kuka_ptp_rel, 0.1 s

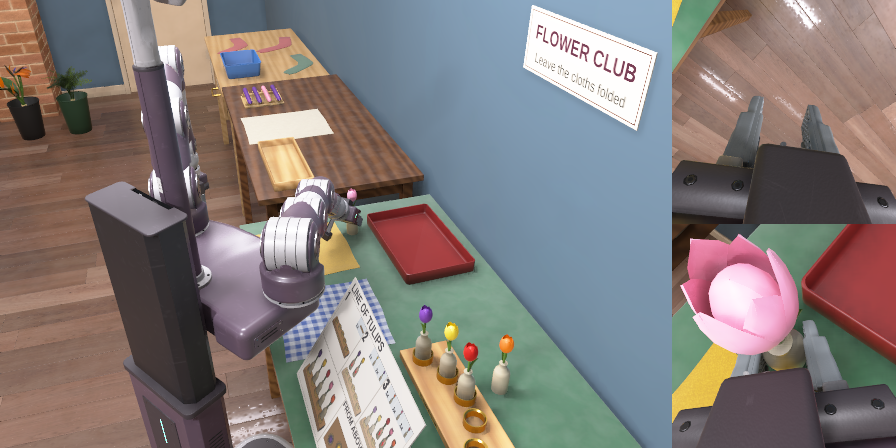R joints -34 103 -13 40 106 -15 -92, 669 157 45, 71 18 -68, 24 -97 0, 37. L joints 50 24 22 119 0 14 -139, 255 424 168, 0 0 -100, -100 -2 0, 40. Torso joints 795. Base. Camera -602 -902 1074, 63 56 -53, 65 -76 -3

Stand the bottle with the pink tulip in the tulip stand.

R: PTP_REL {A1 0.01, A2 -0.47, A3 0.04, A4 0.42, A5 0.84, A6 -0.13, A7 -0.97}
R: GRIP(24.0)
